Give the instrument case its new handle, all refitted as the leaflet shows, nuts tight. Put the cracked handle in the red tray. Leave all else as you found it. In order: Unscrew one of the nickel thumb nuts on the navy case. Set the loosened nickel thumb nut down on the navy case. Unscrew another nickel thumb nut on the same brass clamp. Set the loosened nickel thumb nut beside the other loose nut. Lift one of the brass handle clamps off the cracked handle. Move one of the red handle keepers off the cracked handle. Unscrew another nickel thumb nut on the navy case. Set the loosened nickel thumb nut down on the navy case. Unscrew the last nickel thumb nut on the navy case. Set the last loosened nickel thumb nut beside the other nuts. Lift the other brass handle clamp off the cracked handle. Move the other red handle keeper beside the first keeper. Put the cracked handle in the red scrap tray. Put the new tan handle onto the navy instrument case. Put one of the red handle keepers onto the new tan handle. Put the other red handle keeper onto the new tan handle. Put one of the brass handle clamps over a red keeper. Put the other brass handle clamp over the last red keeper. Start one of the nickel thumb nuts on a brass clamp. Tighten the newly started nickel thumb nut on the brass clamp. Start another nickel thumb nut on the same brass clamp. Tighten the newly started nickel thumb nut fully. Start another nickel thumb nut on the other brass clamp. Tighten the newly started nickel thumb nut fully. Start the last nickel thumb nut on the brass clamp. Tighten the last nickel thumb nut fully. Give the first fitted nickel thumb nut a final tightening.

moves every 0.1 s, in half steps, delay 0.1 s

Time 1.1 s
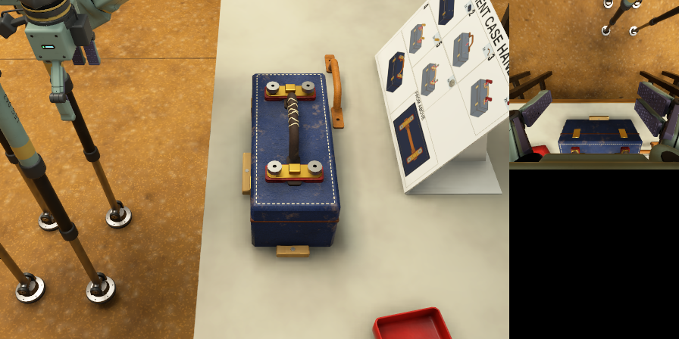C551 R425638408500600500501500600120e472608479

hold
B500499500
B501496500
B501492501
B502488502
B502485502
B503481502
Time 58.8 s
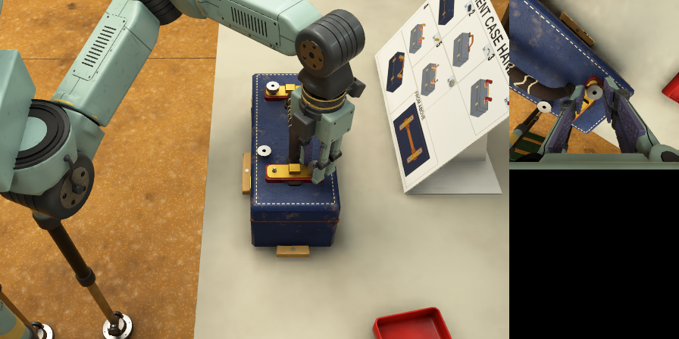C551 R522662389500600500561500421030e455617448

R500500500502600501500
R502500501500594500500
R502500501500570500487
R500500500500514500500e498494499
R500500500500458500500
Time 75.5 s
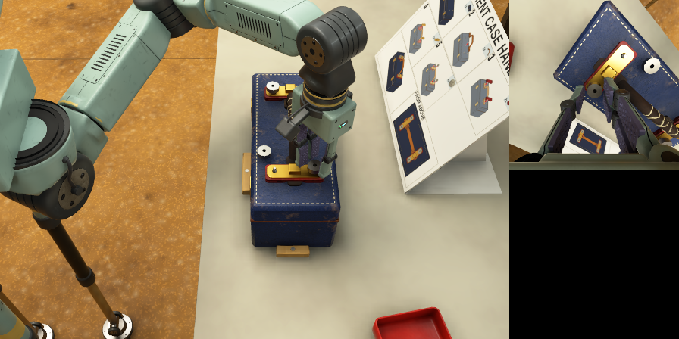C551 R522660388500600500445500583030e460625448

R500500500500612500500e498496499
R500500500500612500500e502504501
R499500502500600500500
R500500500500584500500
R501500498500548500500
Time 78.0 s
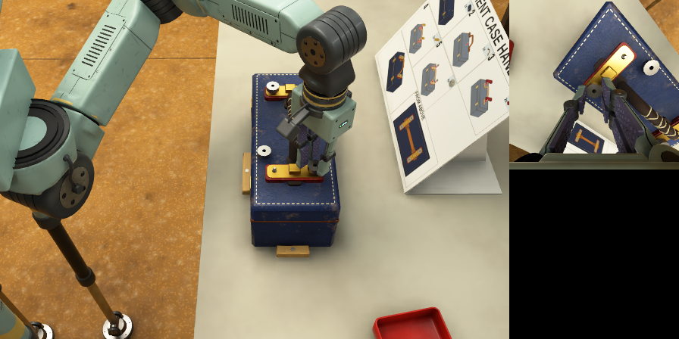C551 R522660388500600500427500568023e455616447

R502500501500388500500e500500500
R502500501500386500500e499502502
R502500501500388500500e501506502
R500500500501390498500e501506502
R502500501501388498500e498500501
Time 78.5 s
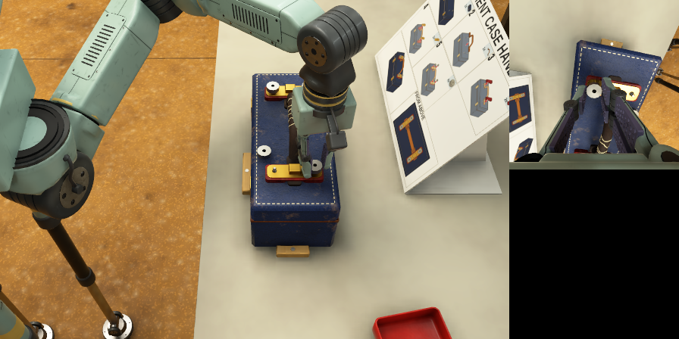C551 R522660388500600500404500472023e455616447

R502500501500388500500e498498499
R500500500500386500500e496494499
R500500500500388500500e499502502
R500500500500388500500e499502502
R500500500500390500500e501506502
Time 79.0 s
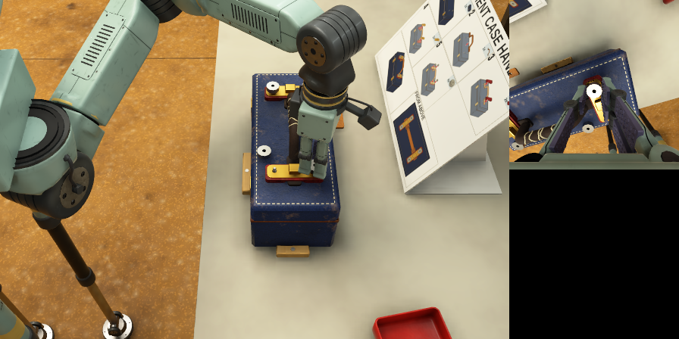C551 R522660388500600500474500403023e455616447

R500500500500388500500e496494499
R500500500500388500500e498496499
R500500500500388500500e499504502
R500500500500390500500e500500500
R500500500500390500500e502504501
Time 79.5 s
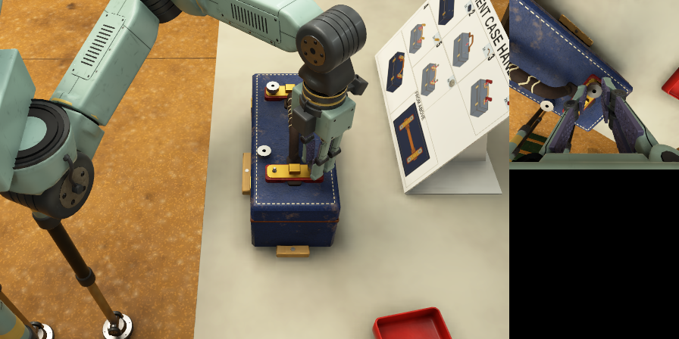C551 R522660388500600500570500428023e455616447

R498500499502390501500e498494499
R498500499502386501500e501498498
R498500499500390500500e495490496
R500500500500402500500
R498500499500418500510
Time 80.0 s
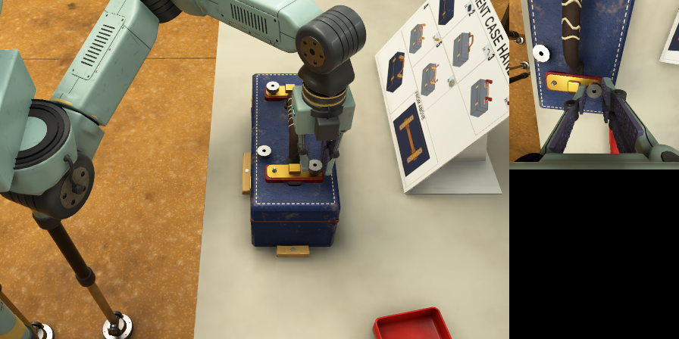C551 R522660388500600500598500521023e454615447

R500500500500450500507
hold
hold
R500500500500506500500
R500500500500534500500
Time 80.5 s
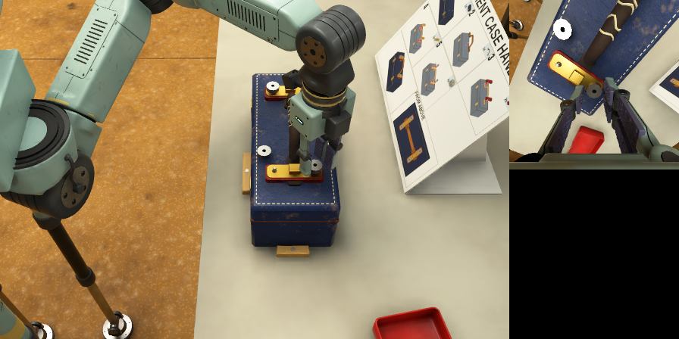C551 R522660388500600500582500557030e452610445

R500500500500566500500e517534512
R500500500500590500500
R500502500500604500500
R500500500500610500500
R499500502502612501500
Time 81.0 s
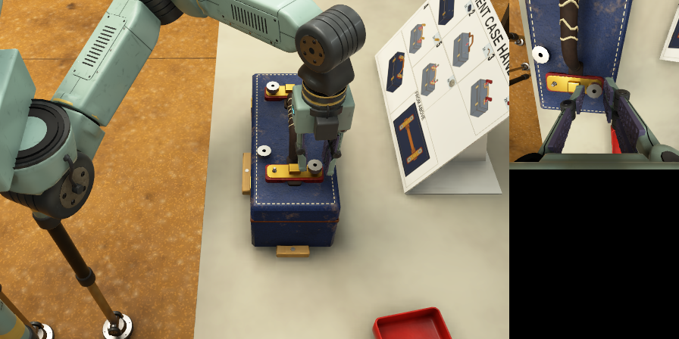C551 R522660388500600500600500499030e456618448

R499502502502610501500e513526504
R500502500500610500500e508516502
R500500500500612500500e502504501
R502500501500612500500e502502499
R502500501500612500500e500500500
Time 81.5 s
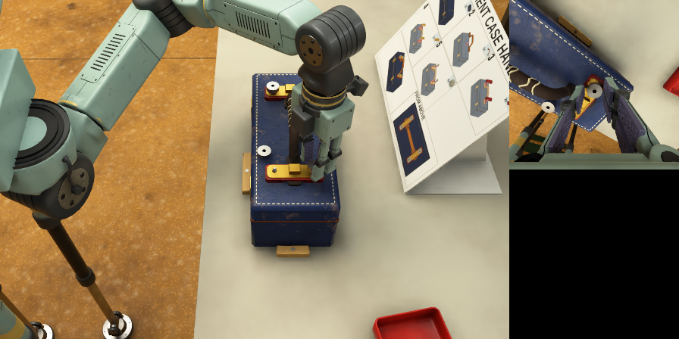C551 R522660389500600500551500414030e459624449

R500500500500614500500e500502500
R500500500500610500500e498496499
R500500500500612500500e500500500
R500500500500610500500e500498500
R501500498500612500500e502502501
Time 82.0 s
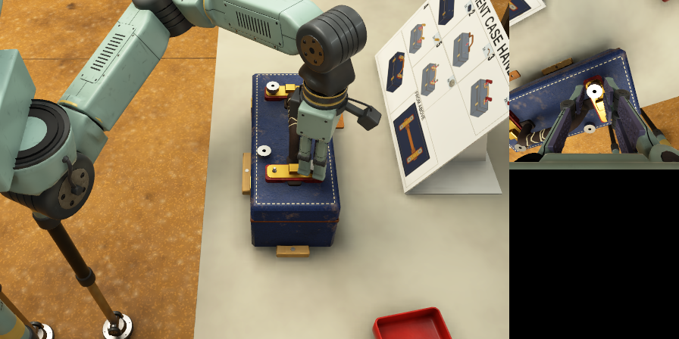C551 R522660389500600500453500412030e459624448

R500500500500610500500e500500500
R500500500500612500500e502502499
R500500500500612500500e501498498
R501500498500612500500e502502499
R500500500500610500500e500498500
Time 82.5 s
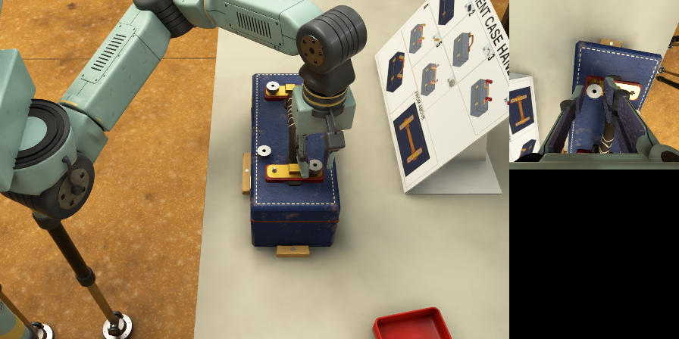C551 R522660388500600500400500496030e459624448

R500500500500612500500e502502501
R500500500500612500500e500500500
R501502498500612500500e500502500
R500500500500610500500e498496499
R498500499500610500500e500500500
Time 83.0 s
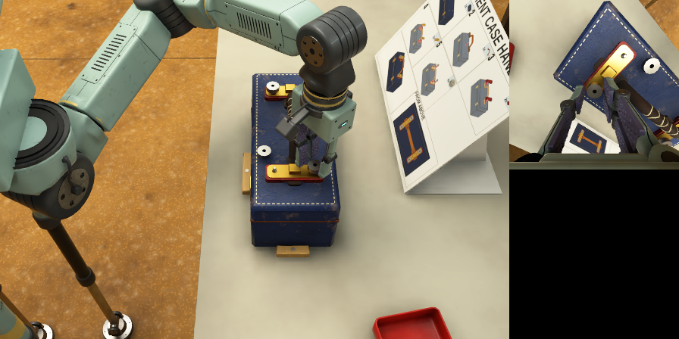C551 R522660388500600500445500583030e459624448

R498500499500612500500e500500500
R500500500500610500500e500502500
R500500500500598500500
R500500500500584500500
R500500500500548500500
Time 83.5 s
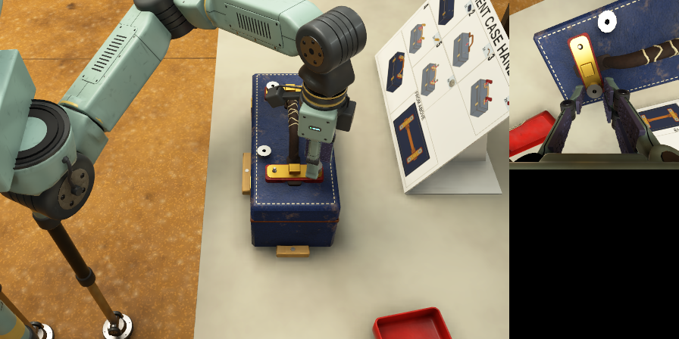C551 R522660388500600500539500592030e460626449

hold
R500500500500502500500
R500500500500500500488
hold
hold
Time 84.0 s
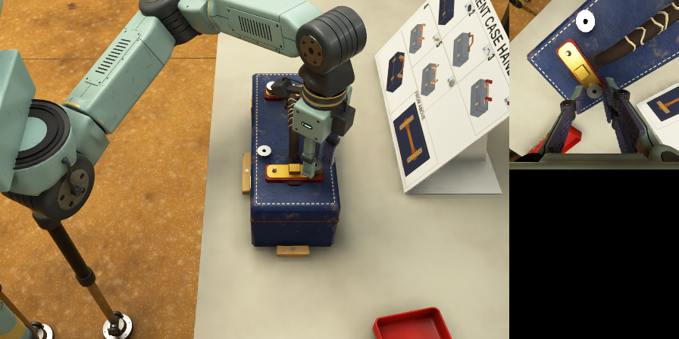C551 R522660388500600500558500581029e461628449

hold
hold
hold
R500500500500500500494
hold
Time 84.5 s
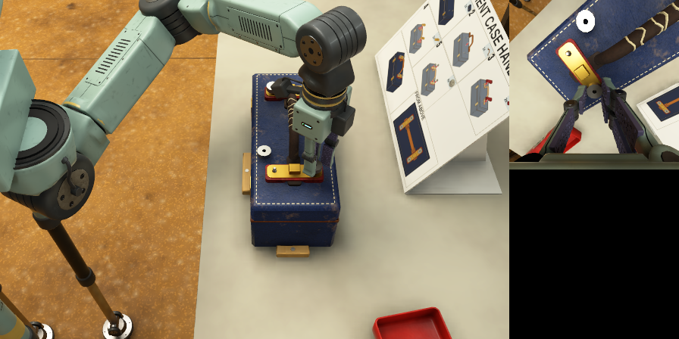C551 R522660388500600500558500581023e461628449

hold
hold
hold
R500500500500466500500
R501500498500432500500e486470498
R501500498500408500500
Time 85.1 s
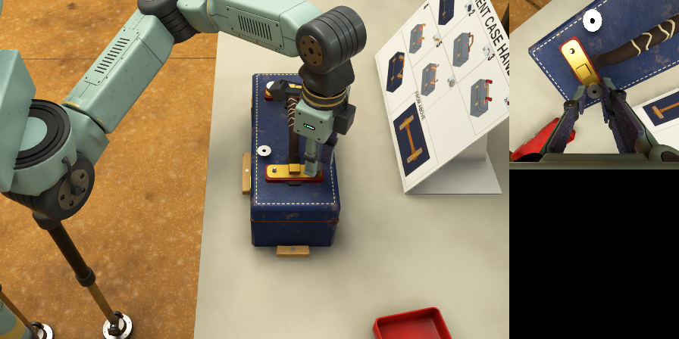C551 R522660388500600500544500590022e461627449

R502500501500396500500
R502500501500392500500
R502500501500390500500
R502500501500386500500e490474493
R502500501500388500500e495488496
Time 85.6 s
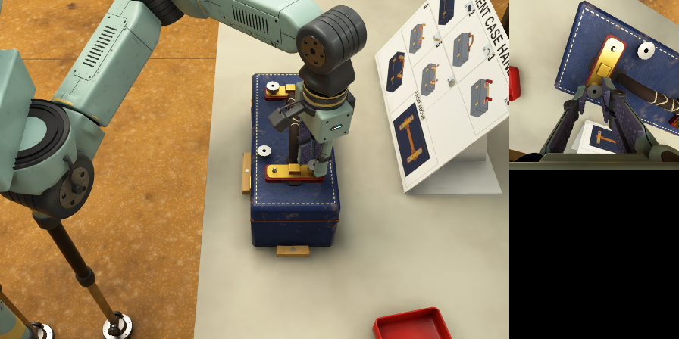C551 R522660388500600500450500587022e456617447

R500500500500390500500e500500500
R500500500500390500500e504506501
R500500500500388500500e500500500
R500500500500388500500e500500500
R500500500500388500500e498496499
